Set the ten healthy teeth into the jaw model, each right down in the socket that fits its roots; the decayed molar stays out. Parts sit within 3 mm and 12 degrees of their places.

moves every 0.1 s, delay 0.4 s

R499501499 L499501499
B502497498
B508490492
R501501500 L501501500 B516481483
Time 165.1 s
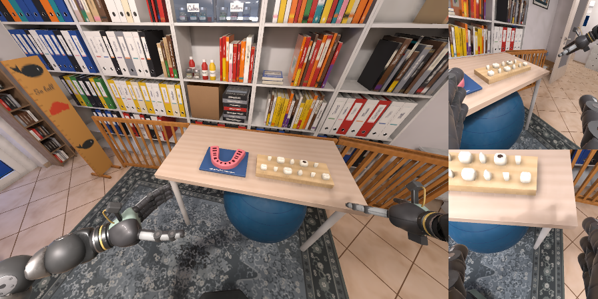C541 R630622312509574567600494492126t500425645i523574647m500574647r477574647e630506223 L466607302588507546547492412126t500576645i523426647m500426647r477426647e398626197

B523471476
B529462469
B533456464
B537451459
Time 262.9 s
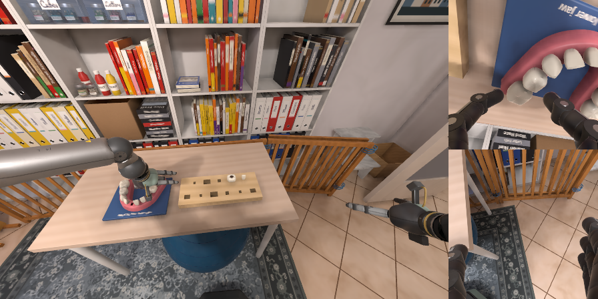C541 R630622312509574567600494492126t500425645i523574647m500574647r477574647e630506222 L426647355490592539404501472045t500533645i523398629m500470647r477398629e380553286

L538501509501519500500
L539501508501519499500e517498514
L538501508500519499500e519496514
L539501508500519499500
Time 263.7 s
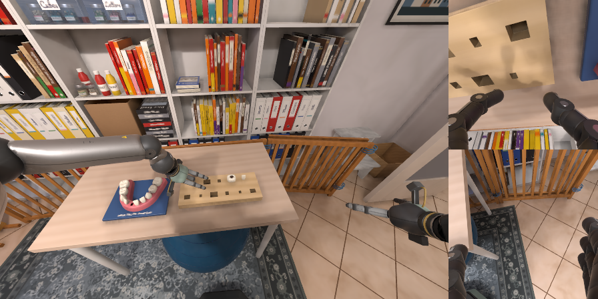C541 R630621312509574567600494492126t500425645i523574647m500574647r477574647e629505222 L461647363513592538404501529045t500533645i523398629m500470647r477398629e395553299

L538501509501519500500e529496514
L539501509501519499500
L538501509500518499500
L539501508500518499500
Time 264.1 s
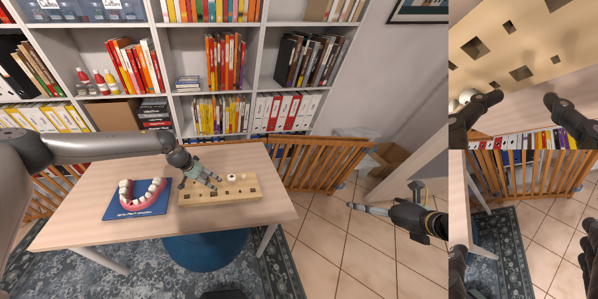C541 R630621312509574567600494492126t500425645i523574647m500574647r477574647e629505222 L478647367523591533417501555045t500533645i523398629m500470647r477398629e405554305

L539500509501519500500
L539501509501519500500
L540501509501518500500
L543502510501516499500
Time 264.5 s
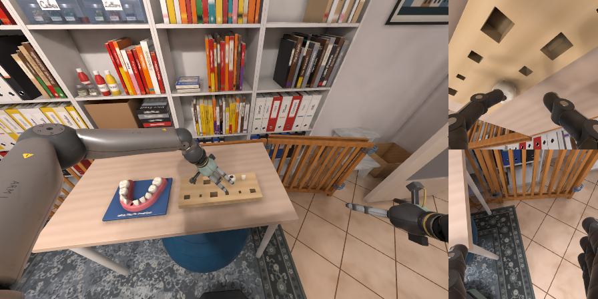C541 R630622312509574567600494492126t500425645i523574647m500574647r477574647e630506222 L496649371532591526436501576045t500533645i523398629m500470647r477398629e419556311

L545503510500514499500
L537507507500508500500
L526509504501503500500
L511507502
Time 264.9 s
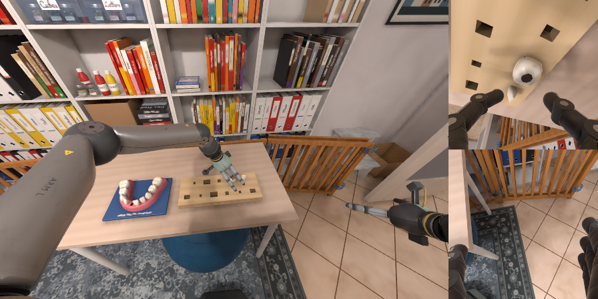C541 R630622312509574567600494492126t500425645i523574647m500574647r477574647e630506222 L513649375538591517459500591045t500533645i523398629m500470647r477398629e438557314

hold
hold
L499500499
L500501499t500497500m500502500
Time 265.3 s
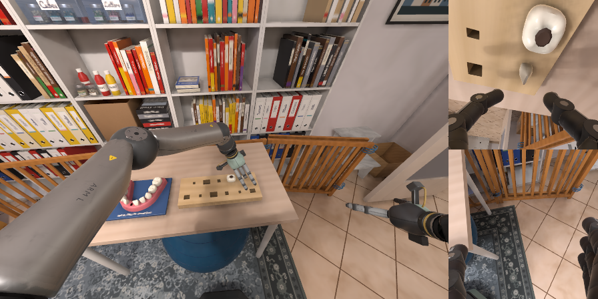C541 R629622312509574567600495492126t500425645i523574647m500574647r477574647e629506222 L528652378539591512469500595045t500533645i523398629m500470647r477398629e453561313

L500508499t500494500m500505500
L498515500m500505500
L498519500t500494500m500505500
L499520499t500494500m500505500
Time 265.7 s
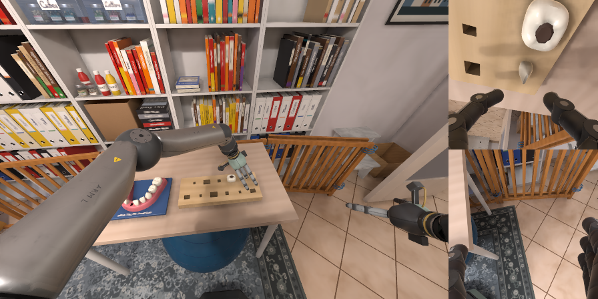C541 R629622312509574567600494492126t500425645i523574647m500574647r477574647e630506222 L528652378540591513469500595045t500533645i523398629m500470647r477398629e453562313

L499517499t500494500m500505500
L499512499t500494500m500505500
L499508499t500494500m500505500
L499505499t500494500m500505500
